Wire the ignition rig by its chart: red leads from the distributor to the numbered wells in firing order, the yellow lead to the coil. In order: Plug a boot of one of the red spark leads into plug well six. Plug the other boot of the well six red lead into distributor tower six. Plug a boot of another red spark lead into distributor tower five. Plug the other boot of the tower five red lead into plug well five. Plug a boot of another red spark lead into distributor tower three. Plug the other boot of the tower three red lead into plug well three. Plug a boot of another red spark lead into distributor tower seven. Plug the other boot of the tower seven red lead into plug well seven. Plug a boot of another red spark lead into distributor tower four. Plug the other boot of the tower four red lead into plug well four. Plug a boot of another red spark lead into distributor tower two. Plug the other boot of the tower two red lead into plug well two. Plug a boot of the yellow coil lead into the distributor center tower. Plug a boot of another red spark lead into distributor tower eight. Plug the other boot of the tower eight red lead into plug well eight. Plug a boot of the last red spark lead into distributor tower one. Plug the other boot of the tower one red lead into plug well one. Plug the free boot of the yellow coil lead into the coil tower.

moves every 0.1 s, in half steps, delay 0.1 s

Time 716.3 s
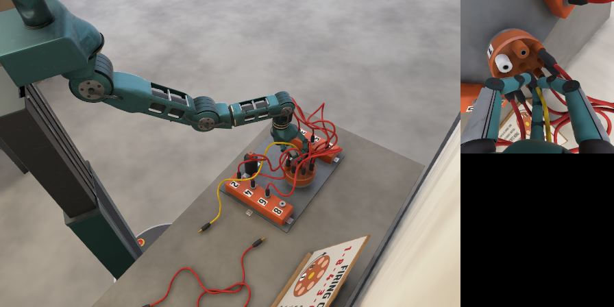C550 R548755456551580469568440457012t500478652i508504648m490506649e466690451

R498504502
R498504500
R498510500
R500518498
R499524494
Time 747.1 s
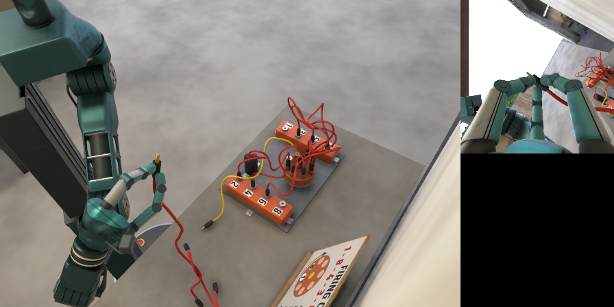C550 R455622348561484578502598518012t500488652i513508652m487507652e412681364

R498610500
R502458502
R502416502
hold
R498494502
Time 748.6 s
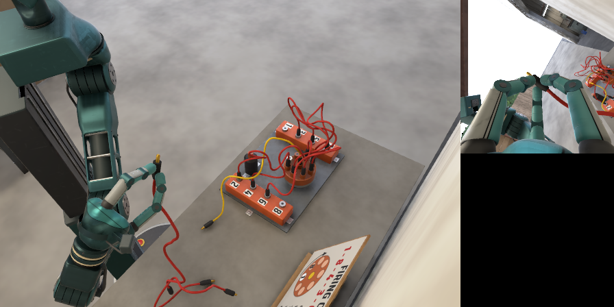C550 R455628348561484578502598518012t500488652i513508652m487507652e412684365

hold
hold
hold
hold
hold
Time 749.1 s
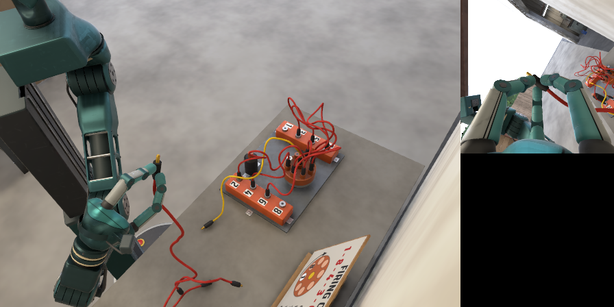C550 R455628348561484578502598518012t500488652i513508652m487507652e412684365

hold
hold
hold
hold
hold
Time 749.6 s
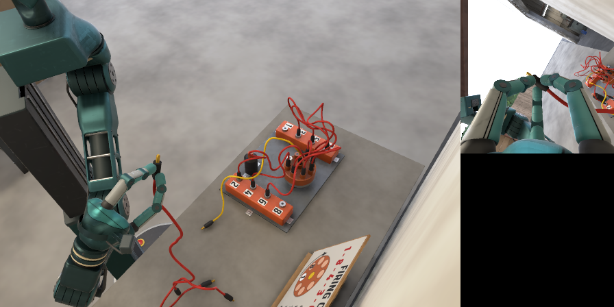C550 R455628348561484578502598518012t500488652i513508652m487507652e412684365

hold
hold
hold
hold
hold
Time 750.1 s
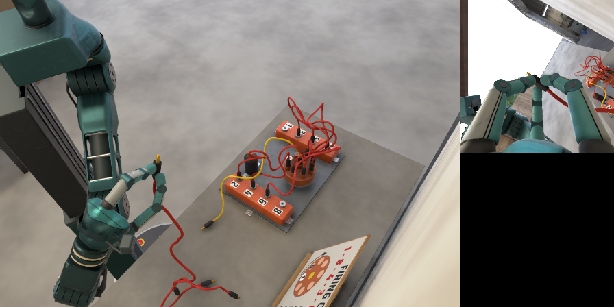C550 R455628348561484578502598518012t500488652i513508652m487507652e412684365

hold
hold
hold
hold
hold
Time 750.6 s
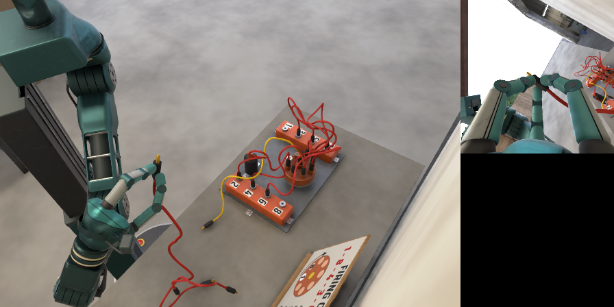C550 R455628348561484578502598518012t500488652i513508652m487507652e412684365

hold
hold
hold
hold
hold
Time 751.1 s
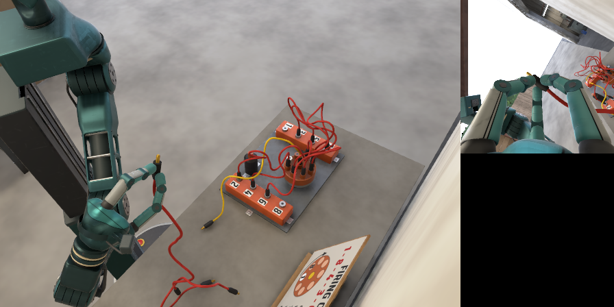C550 R455628348561484578502598518012t500488652i513508652m487507652e412684365

hold
hold
hold
hold
hold
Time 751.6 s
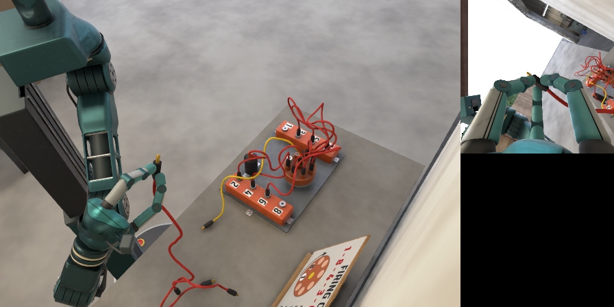C550 R455628348561484578502598518012t500488652i513508652m487507652e412684365

hold
hold
hold
hold
hold
hold
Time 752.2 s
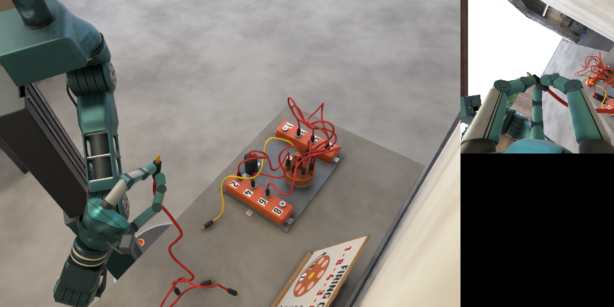C550 R455628348561484578502598518012t500488652i513508652m487507652e412684365

hold
hold
hold
hold
hold
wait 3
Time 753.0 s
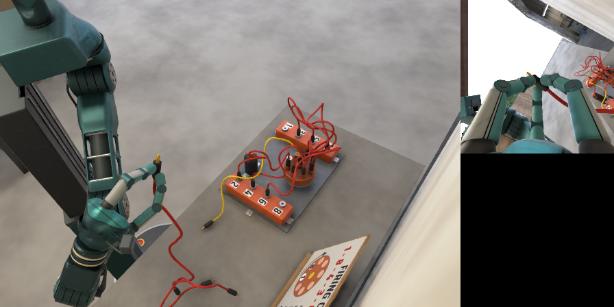C550 R455628348561484578502598518012t500488652i513508652m487507652e412684365

hold
hold
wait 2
R500430502
R499390504
R499512504
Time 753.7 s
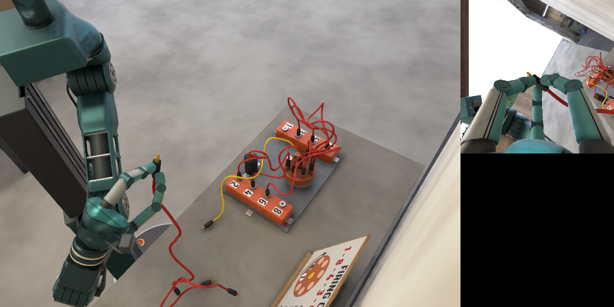C550 R455624348561484578502598518012t500488652i513508652m487507652e412682364

R499646504
R500530502
R501354504
R499440506
R497612506
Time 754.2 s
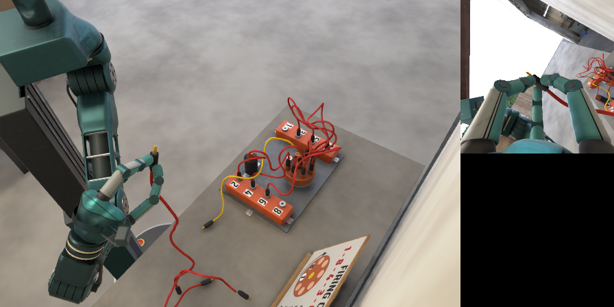C550 R455617349561485578502598518012t500488652i513508652m487507652e412679362

R498524502
R501352504
R501440506
R499610504
R500524502
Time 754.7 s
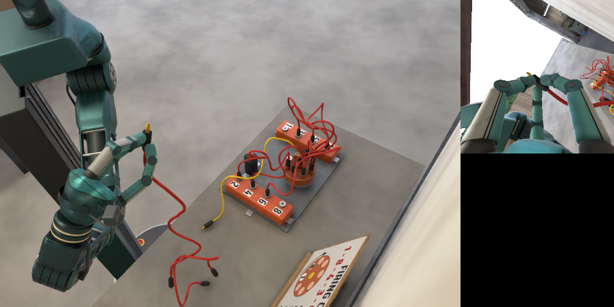C550 R455613350561486578502599516012t500487652i513508652m488507652e412677361

R501354504
R499440506
R497610504
R498528502
R501350504
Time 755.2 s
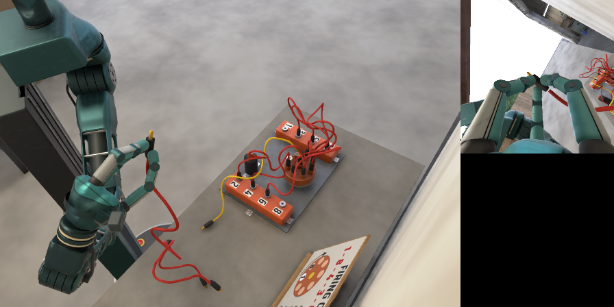C550 R455619351561485578502598518012t500488652i513508652m488507651e412681364

R501424506
R499618506
R498600502
R499454504
R501408504
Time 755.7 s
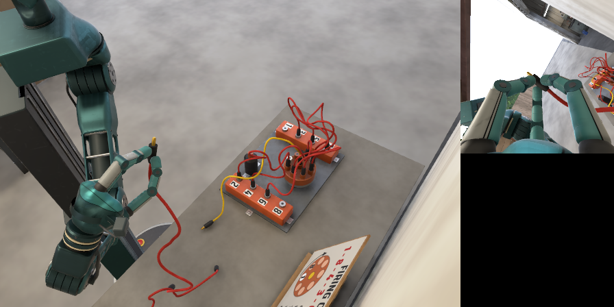C550 R455619351561484577502598519012t500488652i513508652m488507651e412682364

R499456504
hold
hold
hold
hold
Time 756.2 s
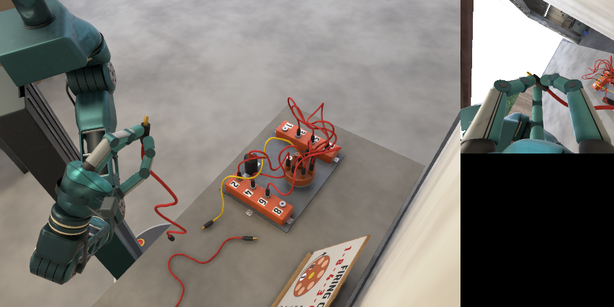C550 R455607352561485578502598518012t500488652i513508652m488507651e412675361

hold
hold
hold
hold
hold
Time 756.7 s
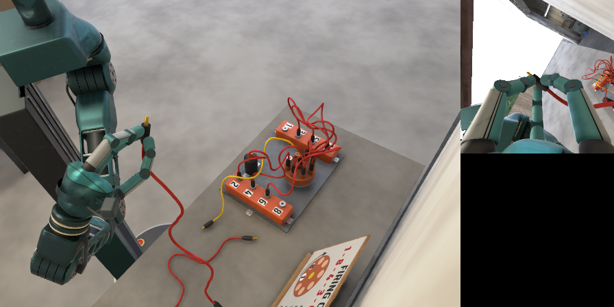C550 R455607352561484578502598518012t500488652i513508652m488507651e412675361

hold
hold
hold
hold
hold
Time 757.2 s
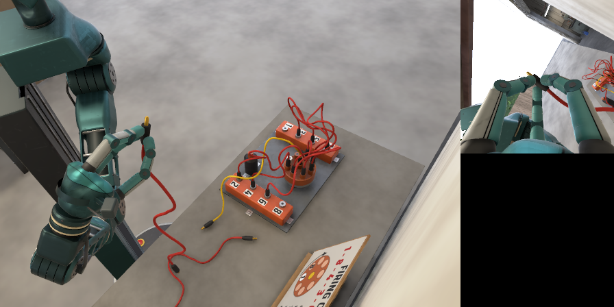C550 R455607352561484578502598518012t500488652i513508652m488507651e412676361

hold
hold
hold
hold
hold
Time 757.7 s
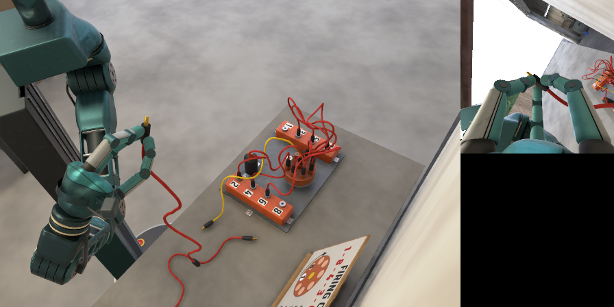C550 R455607352561484578502598518012t500488652i513508652m488507651e412676361

hold
hold
hold
hold
hold
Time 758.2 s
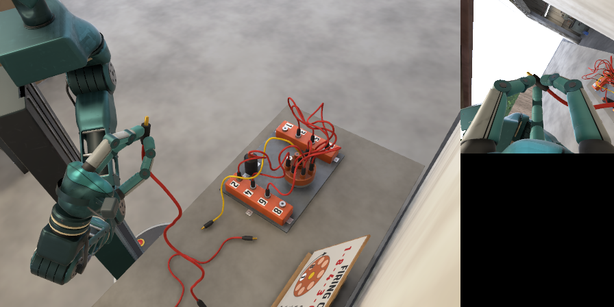C550 R455607352561484578502598518012t500488652i513508652m488507651e412675361

hold
hold
hold
hold
hold
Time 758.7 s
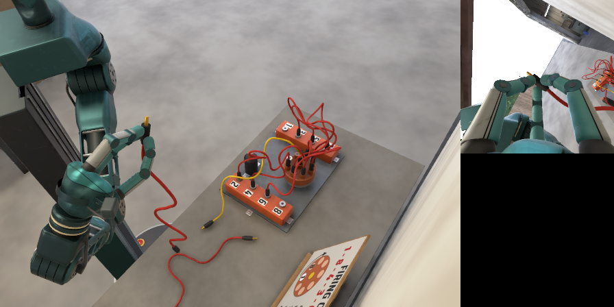C550 R455607352561484578502598518012t500488652i513508652m488507651e412675361

hold
hold
hold
hold
hold
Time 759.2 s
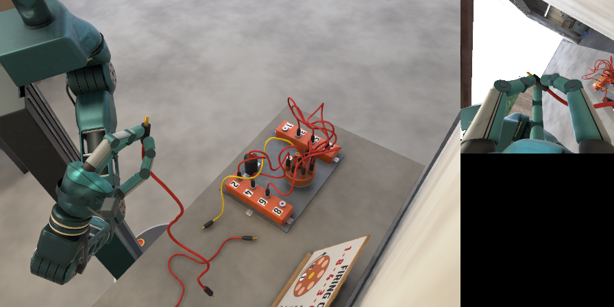C550 R455607352561484578502598518012t500488652i513508652m488507651e412676361

hold
hold
hold
hold
hold
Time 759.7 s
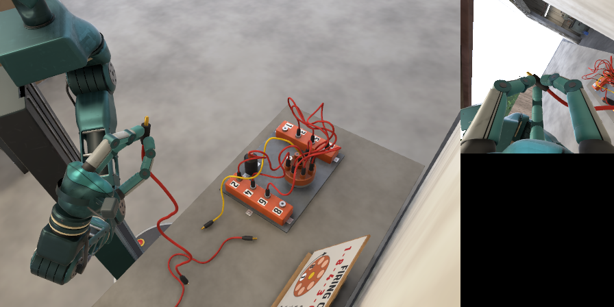C550 R455607352561484578502598518012t500488652i513508652m488507651e412675361

hold
hold
hold
hold
hold
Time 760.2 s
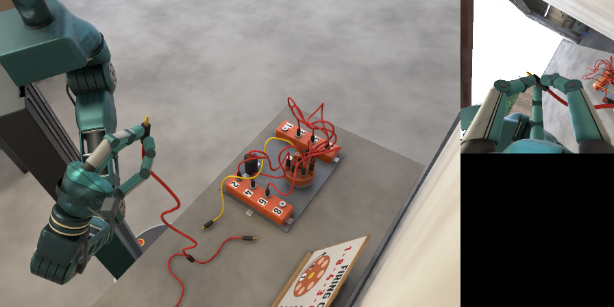C550 R455607352561484578502598518012t500488652i513508652m488507651e412676361

hold
hold
hold
hold
hold
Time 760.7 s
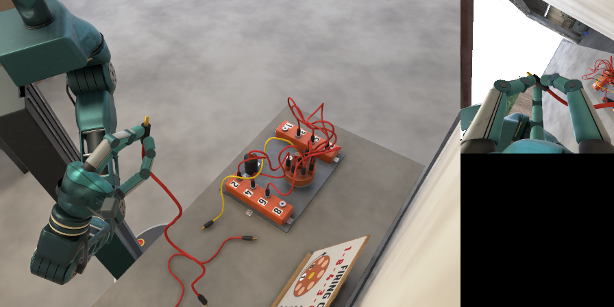C550 R455607352561484578502598518012t500488652i513508652m488507651e412676361

hold
hold
hold
hold
hold
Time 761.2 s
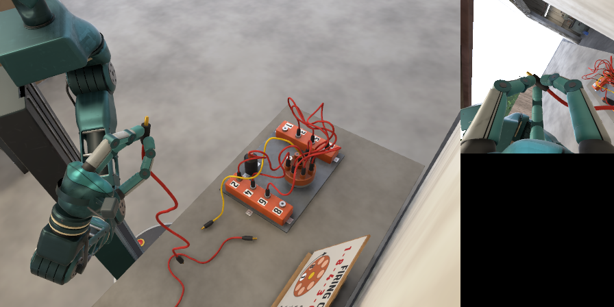C550 R455607352561484578502598518012t500488652i513508652m488507651e412675361

hold
hold
hold
hold
hold
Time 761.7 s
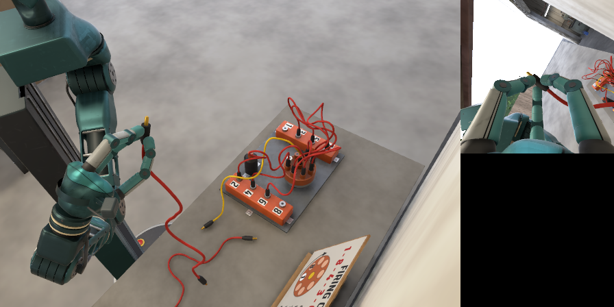C550 R455607352561484578502598518012t500488652i513508652m488507651e412676361

hold
hold
hold
hold
hold
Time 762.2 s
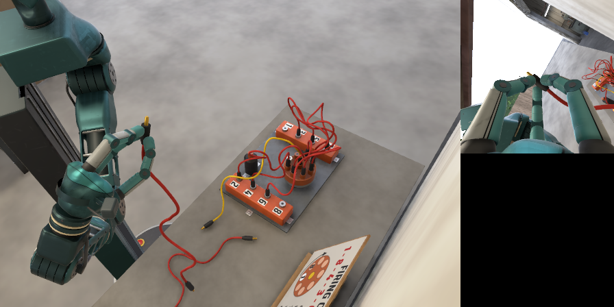C550 R455607352561484578502598518012t500488652i513508652m488507651e412675361

hold
hold
hold
hold
hold
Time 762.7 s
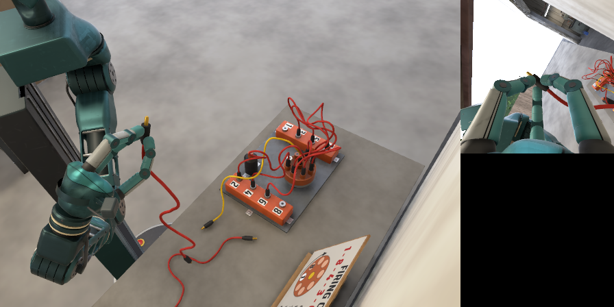C550 R455607352561484578502598518012t500488652i513508652m488507651e412676361

hold
hold
hold
hold
hold
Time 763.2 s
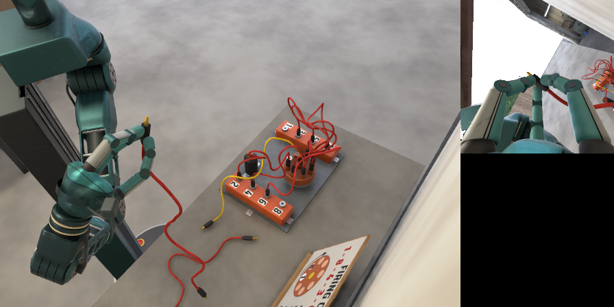C550 R455607352561484578502598518012t500488652i513508652m488507651e412676361

hold
hold
hold
hold
hold
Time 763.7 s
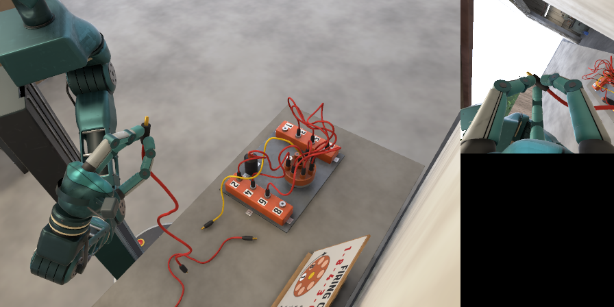C550 R455607352561484578502598518012t500488652i513508652m488507651e412675361

hold
hold
hold
hold
hold
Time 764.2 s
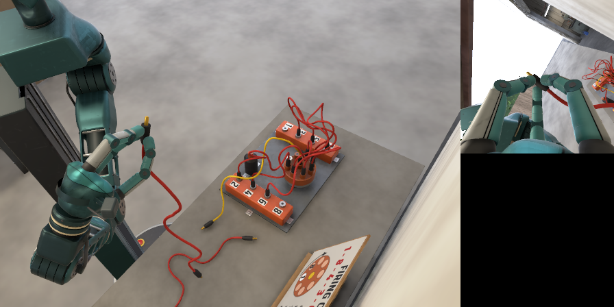C550 R455607352561484578502598518012t500488652i513508652m488507651e412676361

hold
hold
hold
hold
hold
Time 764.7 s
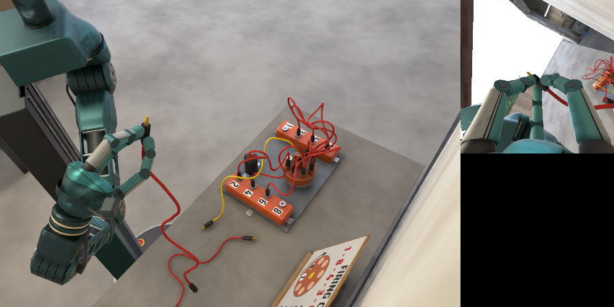C550 R455607352561484578502598518012t500488652i513508652m488507651e412676361

hold
hold
hold
hold
hold
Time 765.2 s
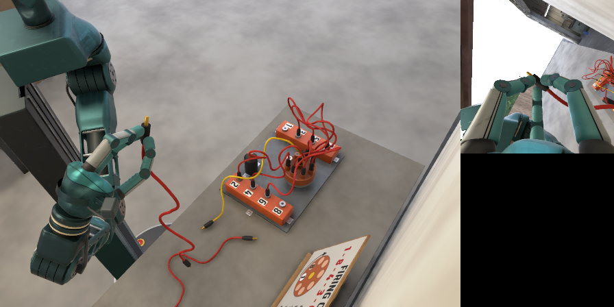C550 R455607352561484578502598518012t500488652i513508652m488507651e412675361

hold
hold
hold
hold
hold
